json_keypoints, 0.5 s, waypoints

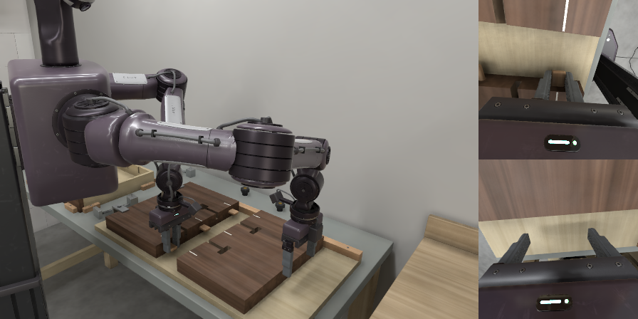R 504 -315 69, 0 0 -100, 94 33 0, 100. L 273 -44 27, -1 0 -100, -94 -35 1, 23. Base. Camera -35 -906 630, 48 80 -35, 86 -51 3
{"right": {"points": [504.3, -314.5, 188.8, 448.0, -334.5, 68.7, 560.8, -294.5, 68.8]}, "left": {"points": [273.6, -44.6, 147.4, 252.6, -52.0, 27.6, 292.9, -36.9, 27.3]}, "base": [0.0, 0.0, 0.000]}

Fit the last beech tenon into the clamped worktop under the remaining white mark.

{"right": {"points": [503.4, -312.2, 190.0, 447.2, -332.4, 70.0, 560.0, -292.5, 70.1]}, "left": {"points": [273.2, -45.8, 147.0, 247.0, -55.7, 27.0, 299.4, -36.0, 27.0]}, "base": [-0.3, 0.9, 0.002]}
